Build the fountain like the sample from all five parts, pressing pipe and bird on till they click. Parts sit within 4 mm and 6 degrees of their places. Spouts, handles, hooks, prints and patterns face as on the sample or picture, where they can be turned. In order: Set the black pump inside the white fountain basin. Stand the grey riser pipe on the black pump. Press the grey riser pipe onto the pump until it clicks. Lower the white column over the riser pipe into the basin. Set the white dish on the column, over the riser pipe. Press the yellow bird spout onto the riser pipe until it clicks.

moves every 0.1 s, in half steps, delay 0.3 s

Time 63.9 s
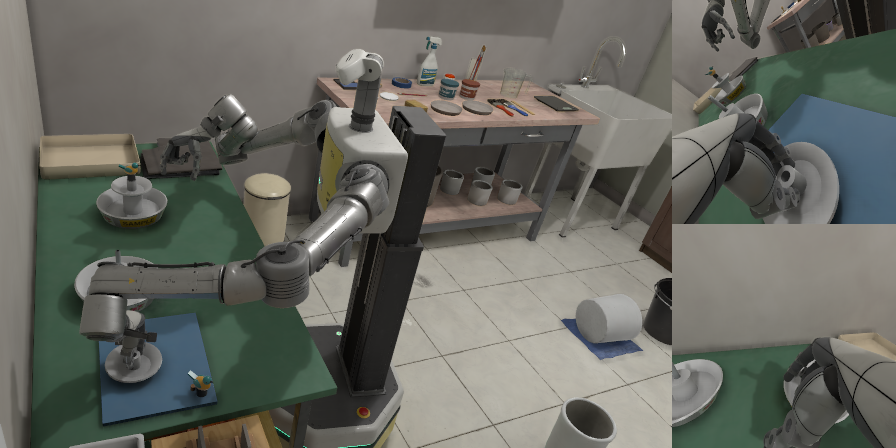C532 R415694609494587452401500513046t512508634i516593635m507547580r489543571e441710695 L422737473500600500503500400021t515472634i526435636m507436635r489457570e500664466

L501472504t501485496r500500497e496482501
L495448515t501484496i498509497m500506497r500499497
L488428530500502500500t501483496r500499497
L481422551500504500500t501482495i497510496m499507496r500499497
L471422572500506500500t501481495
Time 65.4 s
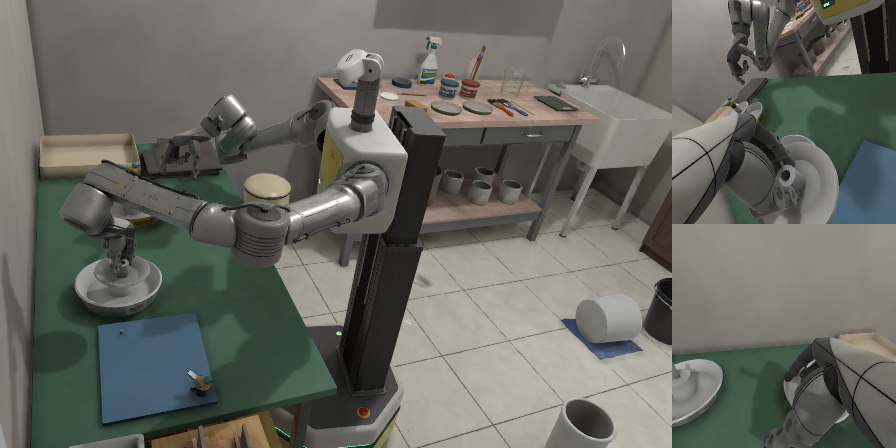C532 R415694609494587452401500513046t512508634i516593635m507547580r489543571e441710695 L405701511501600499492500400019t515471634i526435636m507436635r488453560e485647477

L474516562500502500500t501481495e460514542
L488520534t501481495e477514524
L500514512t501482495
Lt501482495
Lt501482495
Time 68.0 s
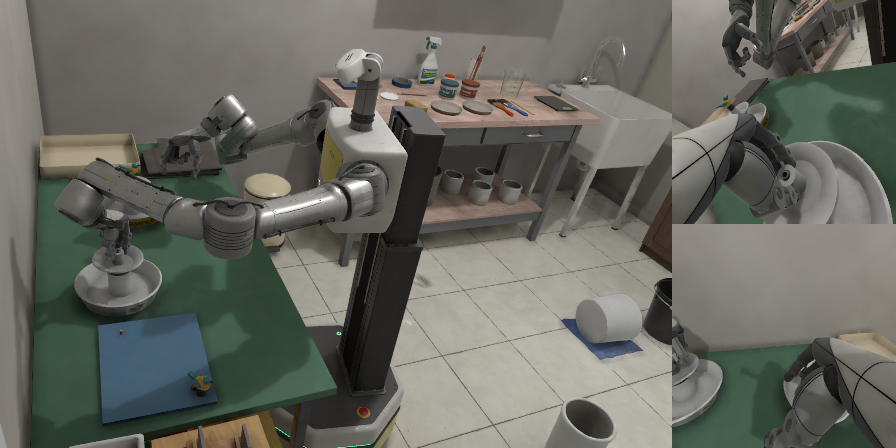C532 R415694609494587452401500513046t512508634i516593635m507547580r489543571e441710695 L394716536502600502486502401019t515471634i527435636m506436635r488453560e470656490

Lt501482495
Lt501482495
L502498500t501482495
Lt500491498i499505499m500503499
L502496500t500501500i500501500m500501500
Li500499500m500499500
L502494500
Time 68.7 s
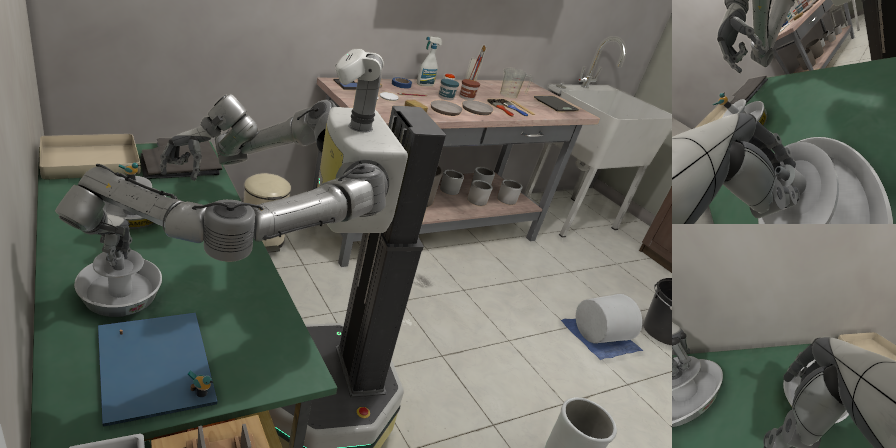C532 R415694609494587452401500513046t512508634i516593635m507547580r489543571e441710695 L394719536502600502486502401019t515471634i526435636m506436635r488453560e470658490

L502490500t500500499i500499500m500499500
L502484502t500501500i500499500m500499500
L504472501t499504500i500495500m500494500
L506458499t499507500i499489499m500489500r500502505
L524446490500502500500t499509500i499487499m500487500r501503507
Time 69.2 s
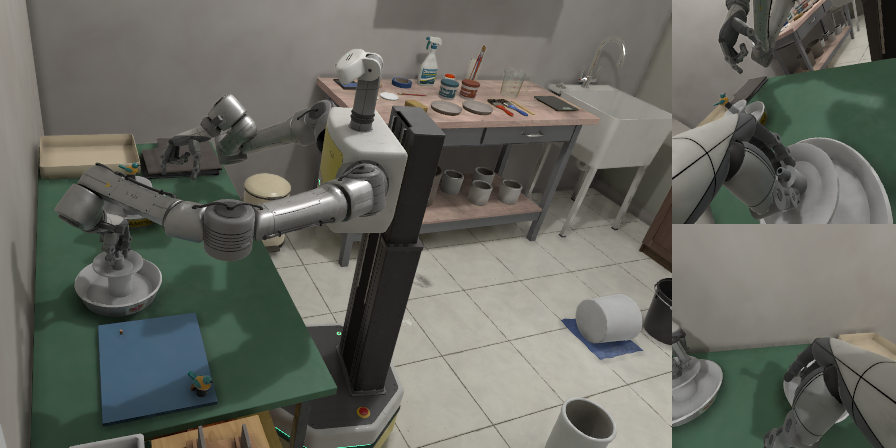C532 R415694609494587452401500513046t512508634i516593635m507547580r489543571e441710695 L394718535502600502486502401023t515473634i527433636m506434636r488453560e470657490

L552442473500504500500t498509500i499487499m500487500r501503507
L575450457500506500500r500501506e556468447
L591466445500508500500t500502500r500500504e568472441
L595484438500508500500t500499500i500499500r500500503e576484441
L590498431500510500500t500498500e572494448
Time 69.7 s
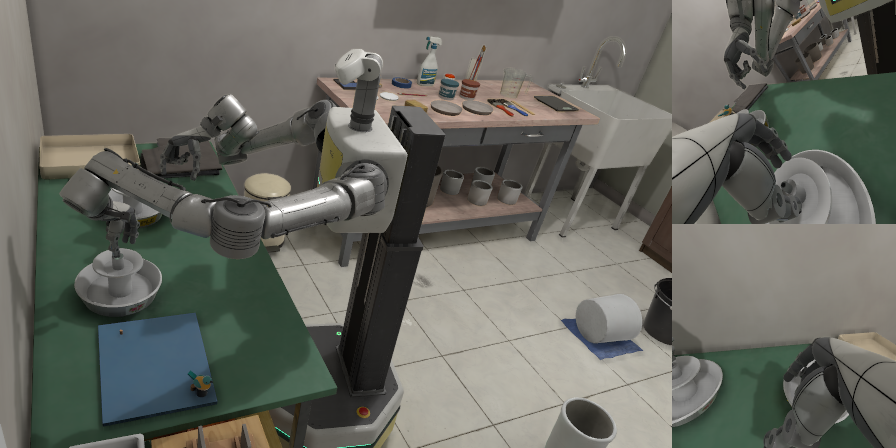C532 R415694609494587452401500512046t512508634i516593635m507547580r489543571e441710695 L401706532502600502484502401049t513484634i526418635m506418636r489457567e474652485

L583510424500510498500e569502456
L578518419498510498500t500499500e564502463
L574522416498510498500e561502468
L572524415500512500500e558506472
L569528413500510500500e555508475
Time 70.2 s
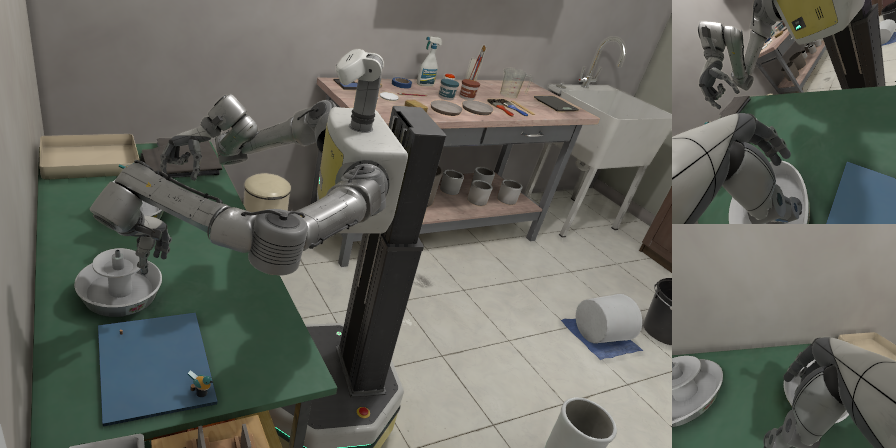C532 R415694609494587452401500513046t512508634i516593635m507547580r489543571e441710695 L424704513501600501476501403051t513483634i525415635m506416636r489457571e495647469

L567532412498510500500e548506480
L563532412498510500500e548504484
L562530414498510500500e541502487
L562532414498510500500
L560532413498510500500
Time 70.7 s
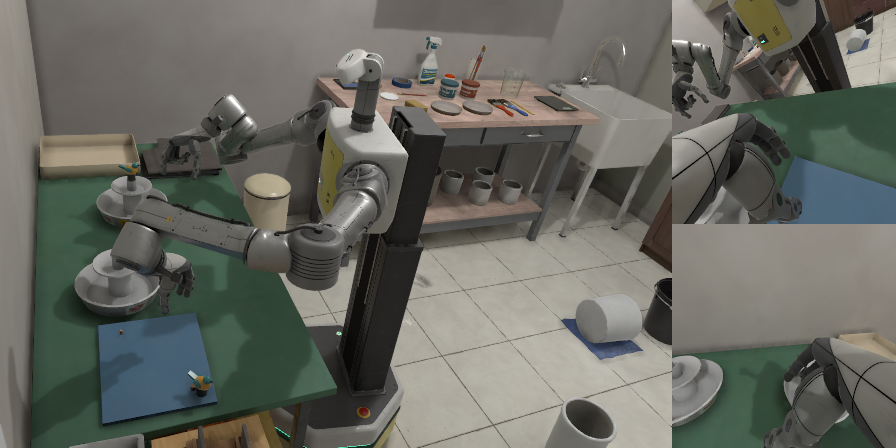C532 R415694609494587452401500513046t512508634i516593635m507547580r489543571e441710695 L442712490500600501467501406051t513483634i525415635m506416636r489457571e513647462

L560534415498510500500
L557534421498508500500
L544534439
L527532462
L513522484
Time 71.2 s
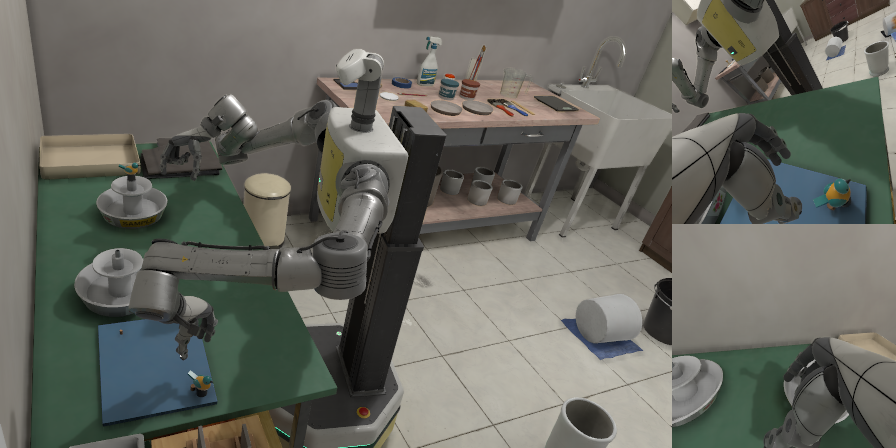C532 R415694609494587452401500513046t512508634i516593635m507547580r489543571e441710695 L458721466500600500459500409051t513483634i525415635m506416636r489457571e525648458

L505508497
hold
hold
hold
hold
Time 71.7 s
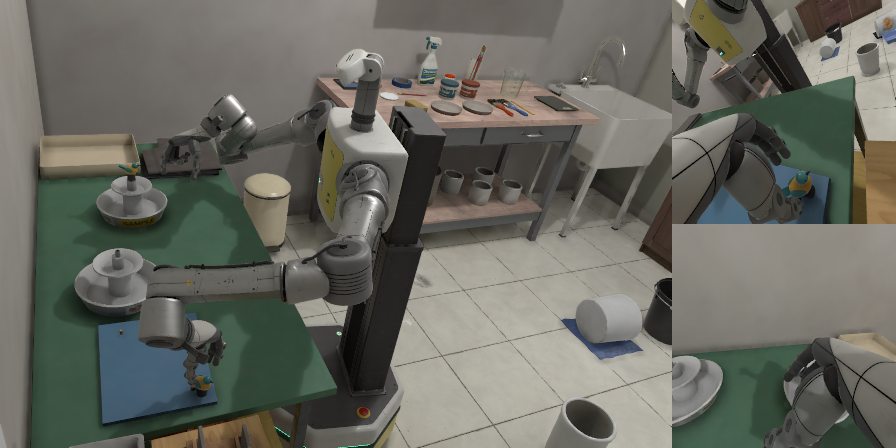C532 R415694609494587452401500513046t512508634i516593635m507547580r489543571e441710696 L463728459500600500458500409051t513483634i525415635m506416636r489457571e528651457

L501496504
hold
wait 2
L500508502t501496500i500503500m500504500
L500518502t501495500i500505500m500505500
L502526502t501495500m500505500
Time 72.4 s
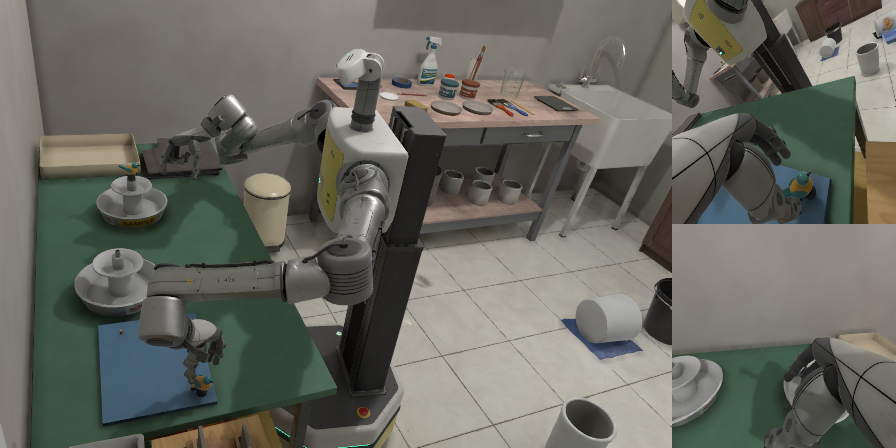C532 R415694609494587452401500513046t512508634i516593635m507547580r489543571e441710695 L463727459500600500458500409051t513483634i525415635m506416636r489457571e528650457

L502530502t501496500i500504500m500505500
L501528504t501496500i500504500m500505500e484512501
L501522504t501496500i500504500m500505500
L502510502t501496500i500504500m500506500
Lt501496500i500504500m500506500
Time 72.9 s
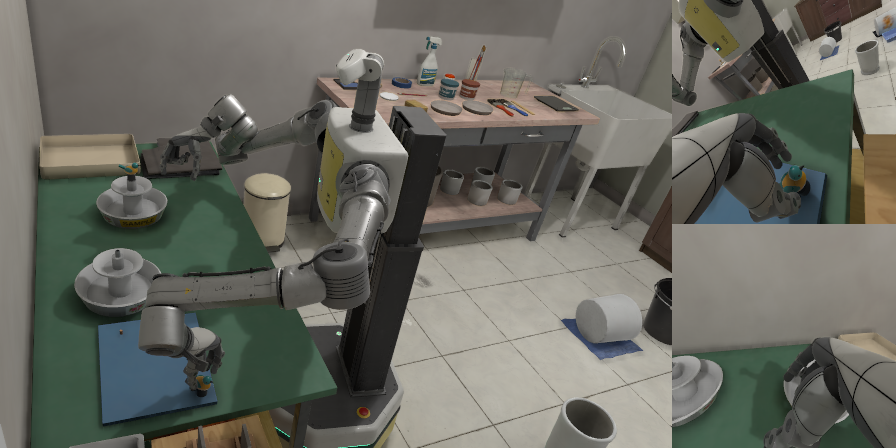C532 R415694609494587452401500513046t512508634i516593635m507547580r489543571e441710695 L463734459500600500458500409039t514477634i525421635m506422636r489457571e527653457

Lt501496500i500504500m500506500
Lt501496500i500504500m500506500
Lt501496500i500504500m500506500
Lt501496500i500504500m500501499
Lt500501500i500504500
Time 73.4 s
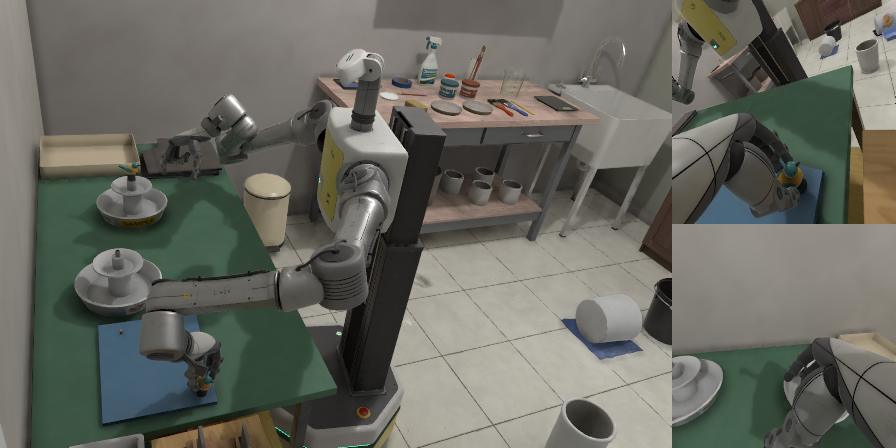C532 R415694609494587452401500513046t512508634i516593635m507547580r489543571e441710695 L463736459500600500458500409026t515471634i525427635m506431636r489457571e526654458

Li500504500
Li500505500
Lt501491498i500501499m500503499
Lt502484496i499503498m500505498r500500497
Lt502484496m500505498
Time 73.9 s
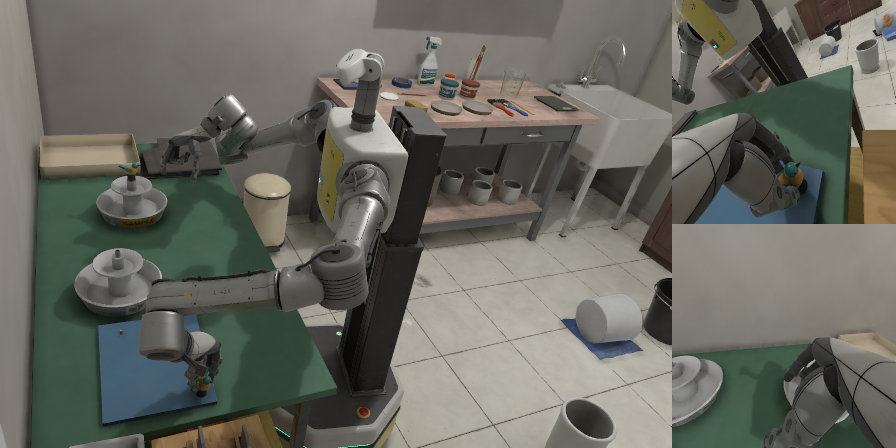C532 R415694609494587452401500513046t512508634i516593635m507547580r489543571e441710695 L463736459500600500458500409023t515472634i526433635m506432635r489457571e526654458

L502496502t501488497i499505498r500500497
L502486502t501489497r500500497
L499474506t501490498r500500497
L487458518500498500500t501489498r500500497
L474446534500494500500t501489497r500499497
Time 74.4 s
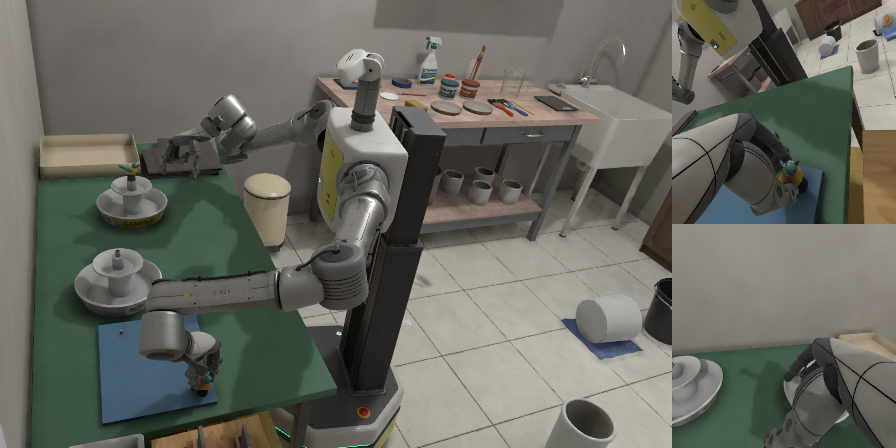C532 R415694609494587452401500513046t512508634i516593635m507547580r489543571e441710695 L463736459500600500458500409019t516468634i525432635m506433635r489457568e526654458

L464448544500482500500t501489497i499505499r500499497
L461456548500470500500t501487497i499506499m500506498r500499497
L463466546502464500500t501486496i499507498m500507497
L466472541502462500500t501484496i499508498m500508497r500499498
L467474539502462500500t501485495e502488502
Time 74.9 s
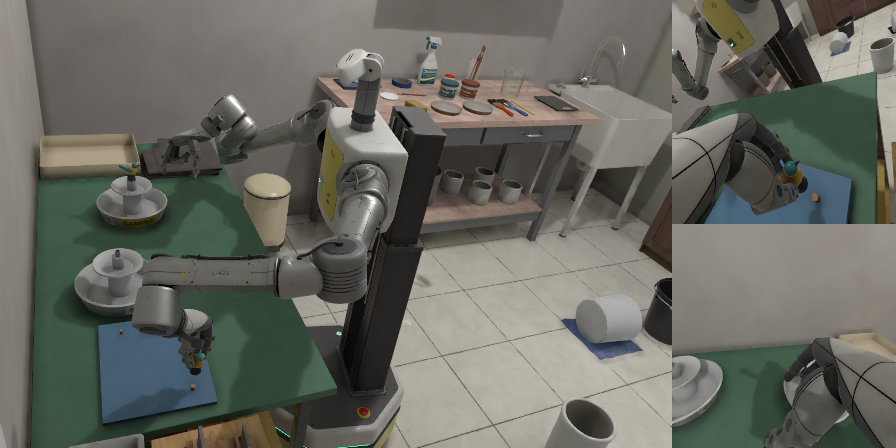C532 R415694609494587452401500513046t512508634i516593635m507547580r489543571e441710696 L456725466500600499467499406019t516468634i525432635m506433635r489456563e525650458

L467474539500462502500t501484495i499509497m500509496r500498499e502482502
L469474539500462502500t501484495
L469474539500462502500t501484495
L469476539502462500500t501484495i498508498m499509497
L468474541502462500500t501484495
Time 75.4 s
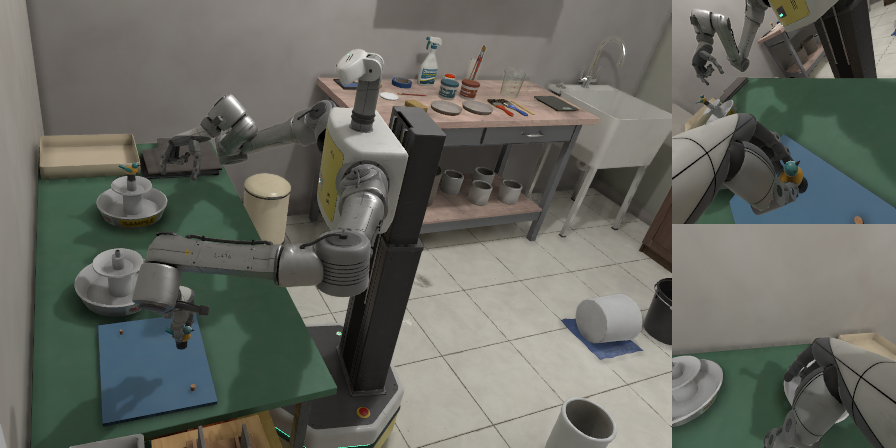C532 R415694609494587452401500513046t512508634i516593635m507547580r489543571e441710695 L447718477500600500501500400018t516467634i526433635m507433635r489454560e526647458

L467474539500462502500t501483495
L469474539500460502500t501484495
L469476539500462502500t501484495
L468476541500462502500t501484495
L468476541500462502500t501484495
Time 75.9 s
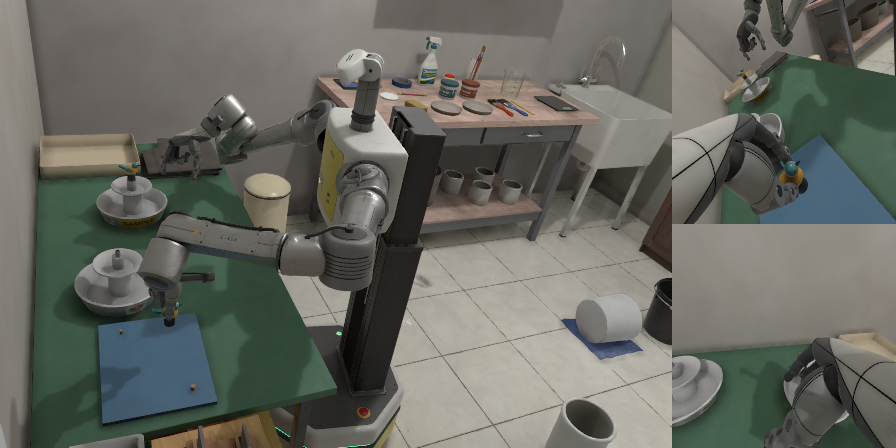C532 R415694609494587452401500513046t512508634i516593635m507547580r489543571e441710695 L437712487501600500535500406018t516467634i525433635m507434635r489453560e528643459

L466476541500462502500t501484495
L466476541500462502500t501484495e485486505
L468478541500462502500t501484495
L466478541500462502500t501484495
L466480541500462502500t501484495
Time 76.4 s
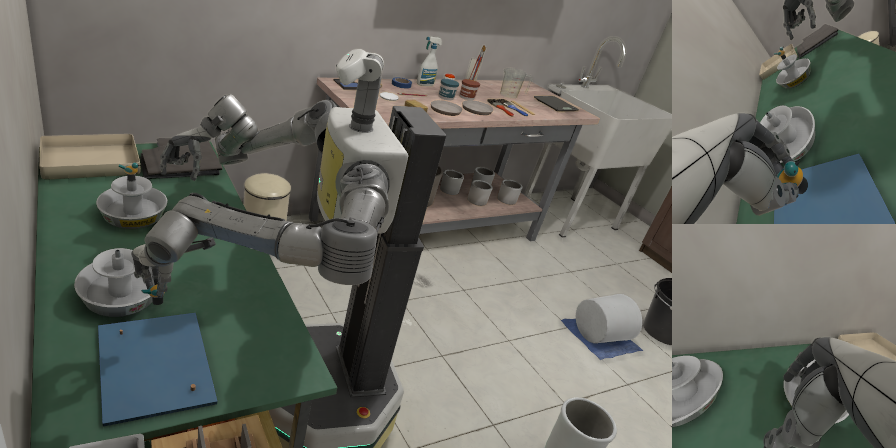C532 R415694609494587452401500513046t512508634i516593635m507547580r489543571e441710695 L428706497501600500566500425018t516467634i525433635m507434635r489453560e527640459

L466480541500462502500t501484495
L468480541500462502500t501484495
L466480541500462502500t500484495
L466482543500462500500t500484495
L466486543500462500500t500484495
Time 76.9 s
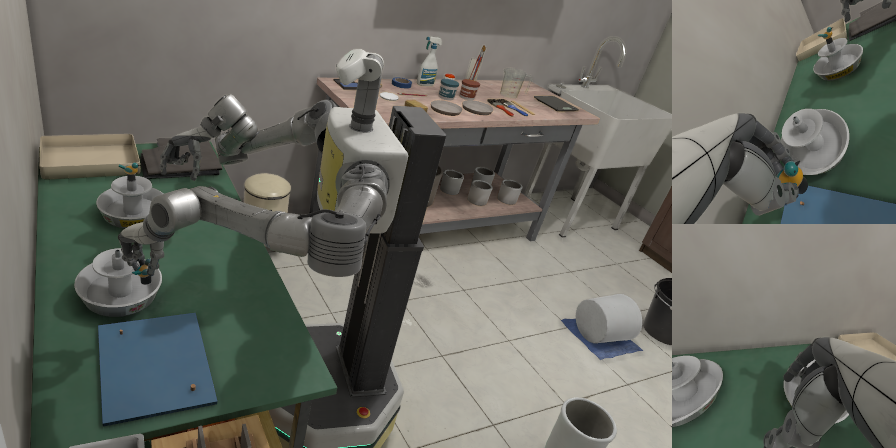C532 R415694609494587452401500513046t512508634i516593635m507547580r489543571e441710695 L419701507500600500588500452018t516467634i525433635m507434635r489453560e522638461

L466486543500462502500t500484495
L464488542500462502500t500484495e439506522
L464490542500462500500t500484495m500509496e434504527
L466494545500462500500t500484495e432508530
L463498546500464502500t500484495e428508536
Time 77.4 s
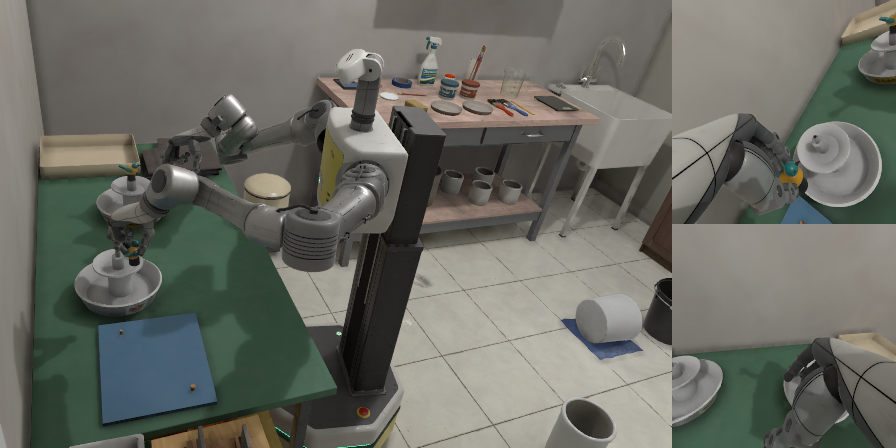C532 R415694609494587452401500513046t512508634i516593635m507547580r489543571e441710695 L409697518500600500599500485018t516467634i525433635m507434635r489453560e510639464

L456502553500466502500t500484495
L453506557500472500500t500484495
L464514544498484500500t500484495
L479520527t500484495
L494512511500498502500t500486497i499507498m499508497
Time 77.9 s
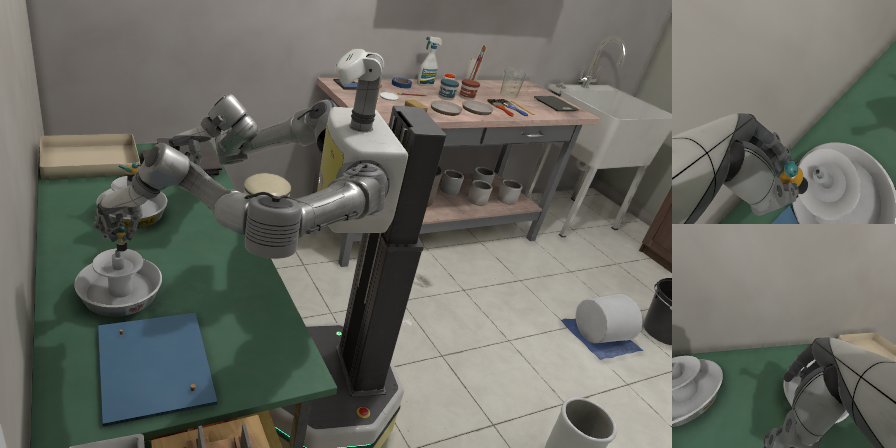C532 R415694609494587452401500513046t512508634i516593635m507547580r489543571e441710695 L398697530500600501598500518018t516468634i525433635m507434635r489453560e492641473

L502502502t499489497i500505498m499507497
Lt499489497
Lt500488497m500506497
Lt500488497
Lt500488497
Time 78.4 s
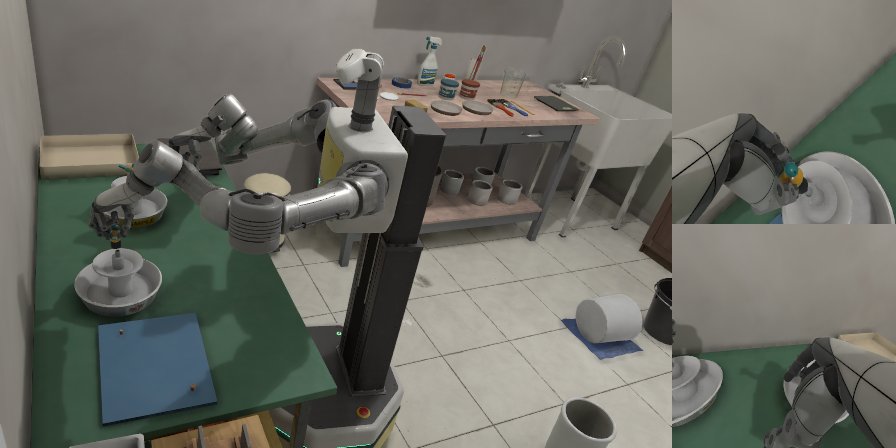C532 R415694609494587452401500513046t512508634i516593635m507547580r489543571e441710695 L393700535500600500597500524018t515468634i526433635m506434635r489453560e483643478

Lt500488497
L504498499t500488497
Lt500488497
Lt500488497
Lt500488497
Lt500488497
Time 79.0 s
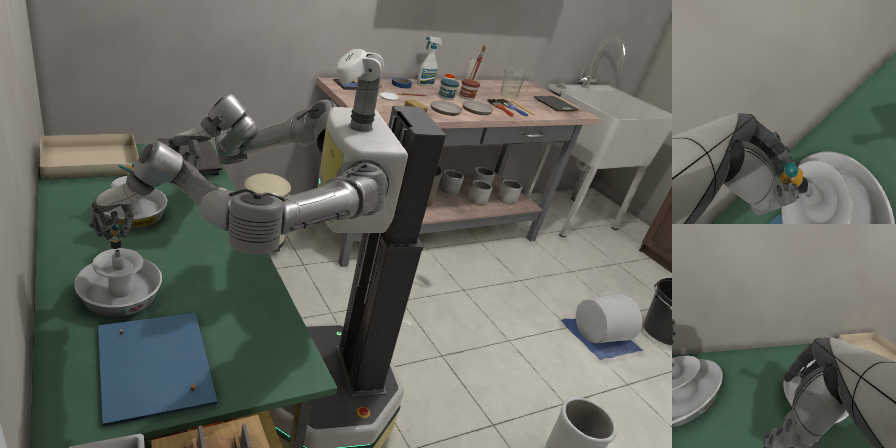C532 R415694609494587452401500513046t512508634i516593635m507547580r489543571e441710695 L394700535500600500597500524018t515468634i526433635m507434635r489453560e484644478

L502504502t500488497
L504512501t500488497
L504518501498502498500t500488497
L504518501t500488497
L502516502t500488497
L502514500t500488497
L502512500t500488497
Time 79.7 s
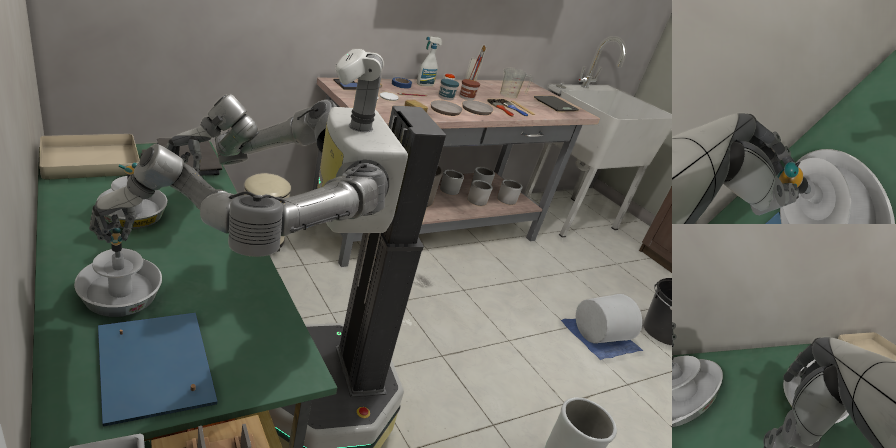C532 R415694609494587452401500513046t512508634i516593635m507547580r489543571e441710695 L394703535501600499597500523018t515468634i526433635m507434635r489453560e483645478

L504510501t500488497
L502506500t500488497
L502502500t500488497
Lt500486496i499505499m500507497
L502502500t500484496i499506499m500508497
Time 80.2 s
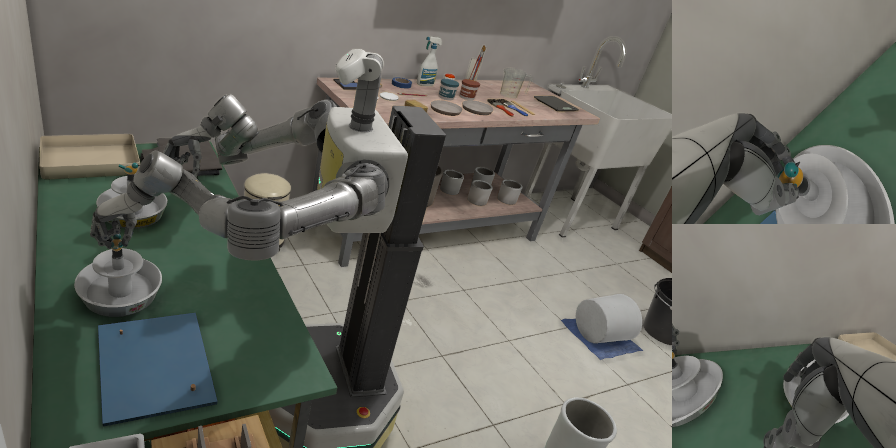C532 R415694609494587452401500513046t512508634i516593635m507547580r489543571e441710695 L394707535501600499597499523018t515468634i526433635m507434635r489453560e483647478

Lt501483495i498507498m499509496
L502504500t502474491i498512496m499513494
L502508500t503468487i497515494m499516492
L502512498t503467486
L502518498t503467487i497515495m499517492
L502522498t503468487
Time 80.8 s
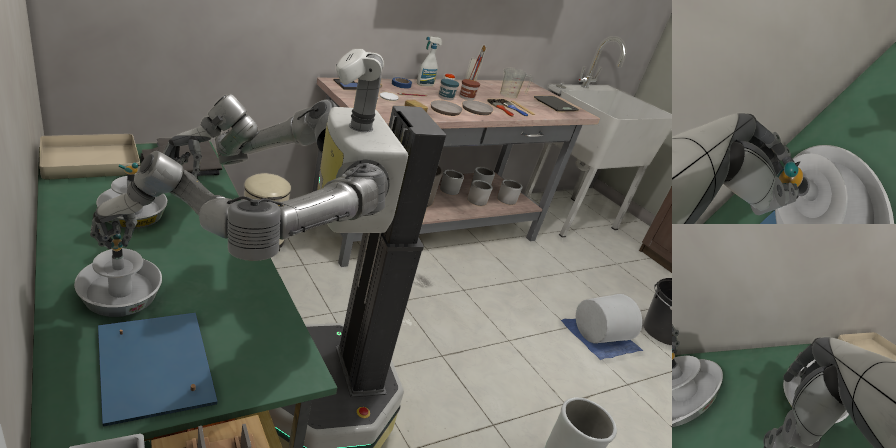C532 R415694609494587452401500513046t512508634i516593635m507547580r489543571e441710695 L394707535501600499597499522017t516468634i526434635m506434634r489453560e483648478

L502526498t503468487
L502528498t504466486i498516494m499515493e495508503
Lt504467486
Lt504467486
Lt504467486
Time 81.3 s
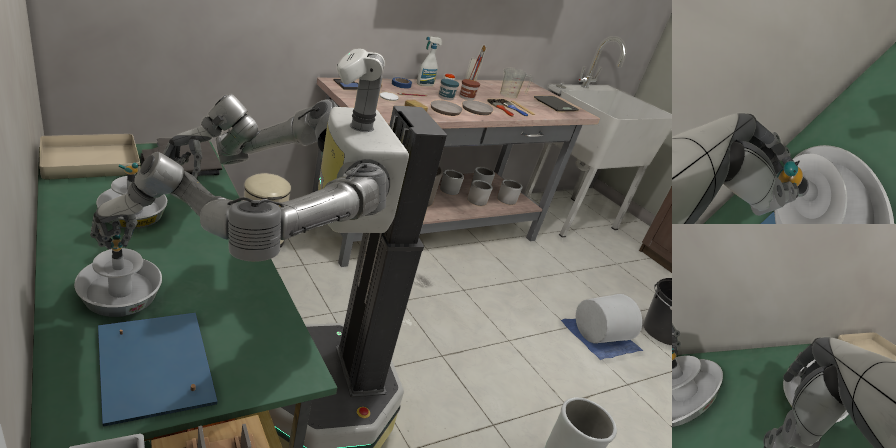C532 R415694609494587452401500513046t512508634i516593635m507547580r489543571e441710695 L394707535500600499597500522017t516467634i525434635m507434634r489453560e483648478

Lt504467486
L505522497t502482495i498508498m500508497
L505516497t500500501i500500501m500501500
L502510498t500501500i500499500m500499500
L502506498
L504504499t500499499i500498499m500498500
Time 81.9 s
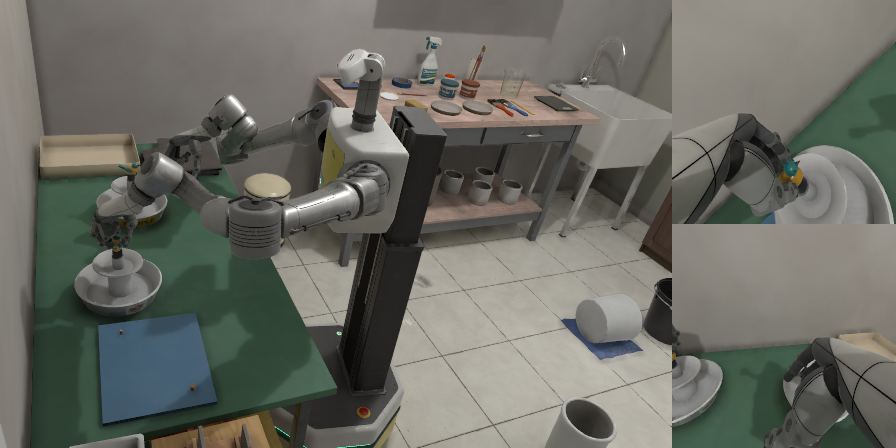C532 R415694609494587452401500513046t512508634i516593635m507547580r489543571e441710695 L394707535500600499597500522017t516468634i526434635m507434634r489453560e483647478

L504502499t500500499i500498500
L504500501t499504499i500494500m500494500
L502498500t499508500i500489501m500489501r500502505
L502492500t498512500i500486500m500485501r500503507
L502480500t498511501i500488500m500488501r500503507
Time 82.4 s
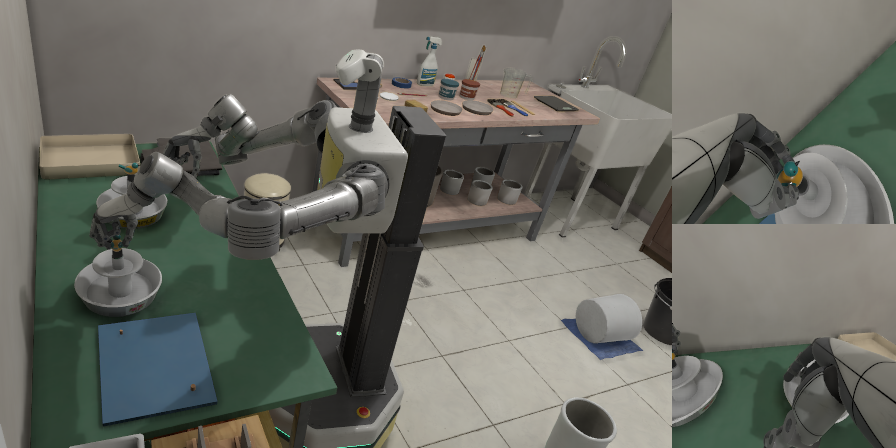C532 R415694609494587452401500513046t512508634i516593635m507547580r489543571e441710695 L394707535501600499597499523022t515470633i526432635m507432634r489453560e483647478

L504462501t498510500i499490500m500490500r500501506
L504442501m500493500
L502428500t499503500
L502420502r500500501e503454509
L502426502r500500501
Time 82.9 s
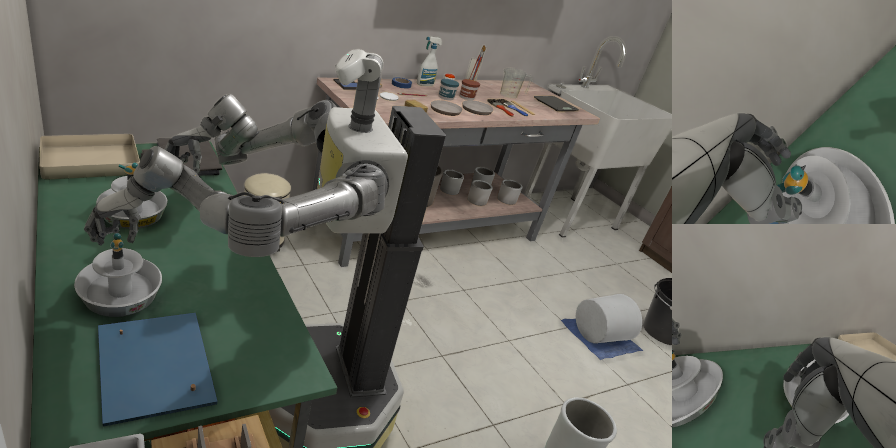C532 R415694609494587452401500513046t512508634i516593635m507547580r489543571e441710695 L394702535501600499597499523055t513485634i526414635m507414635r489457569e483645478

L502446500
L502470500
hold
L502496500
hold
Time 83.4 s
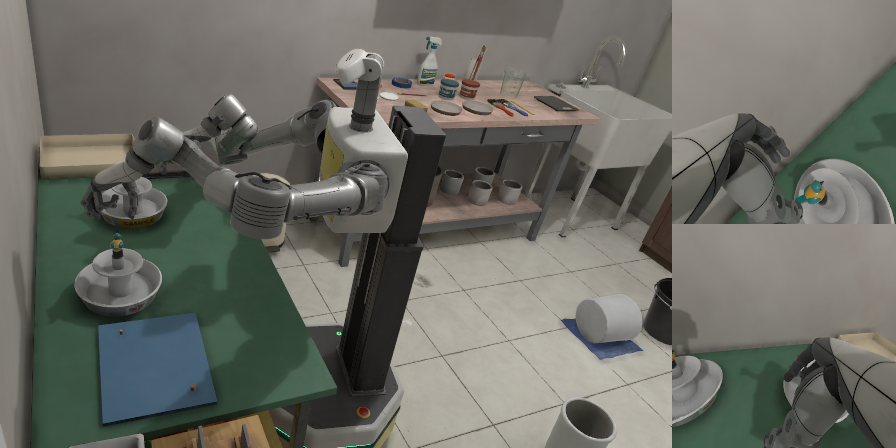C532 R415694609494587452401500513046t512508634i516593635m507547580r489543571e441710695 L394685535501600499597499523059t512487634i525412635m507411635r489456571e485635479

hold
hold
hold
hold
hold
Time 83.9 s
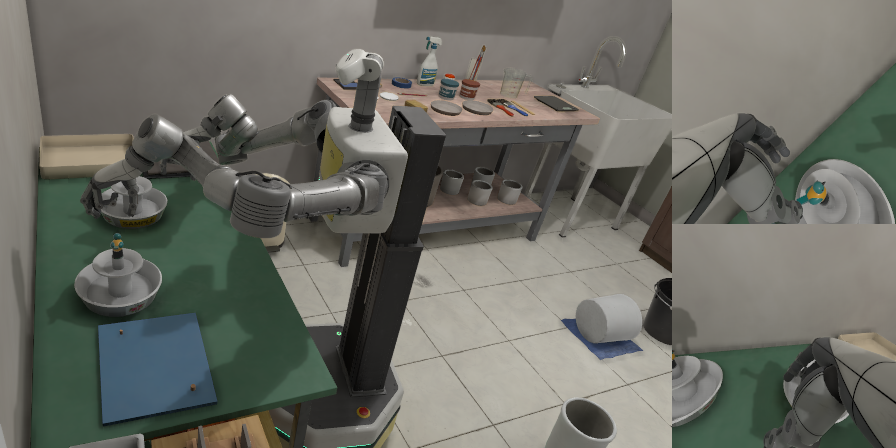C532 R415694609494587452401500513046t512508634i516593635m507547580r489543571e441710695 L394684535501600499597499523059t512487634i525412635m507411635r489456571e485635479

hold
hold
hold
hold
hold
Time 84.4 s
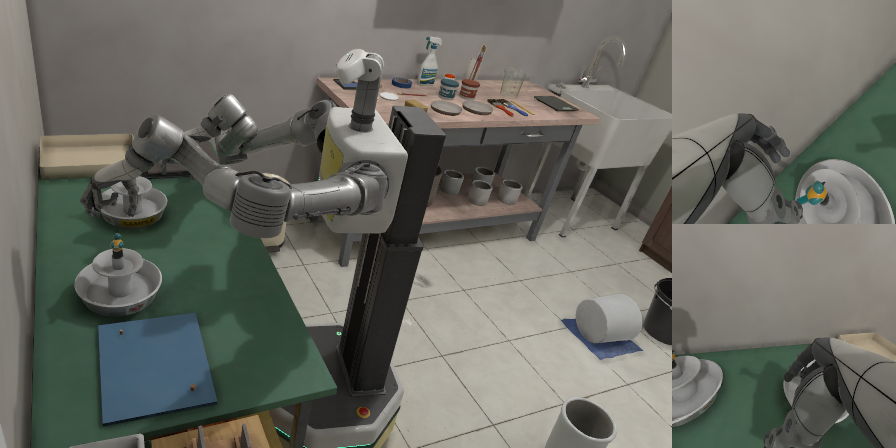C532 R415694609494587452401500513046t512508634i516593635m507547580r489543571e441710695 L394684535501600499597499523059t512487634i525412635m507411635r489456571e485635479

done
